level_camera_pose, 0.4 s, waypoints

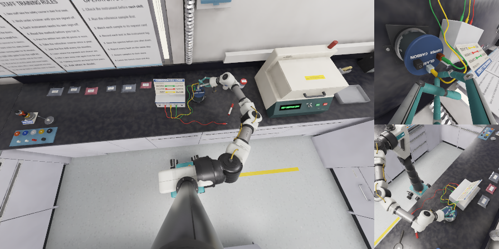R 109 948 755, -67 67 33, -60 -74 30, 35, tips 0 54 155, 8 5 196, -6 5 196. Base. Camera 1110, 0 93 36, 100 0 0
R527737439433567533440426530035t500500500i500500500m500500500 B500500500

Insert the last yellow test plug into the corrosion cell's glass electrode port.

R527734439434568532439427530035i484492494m515493494
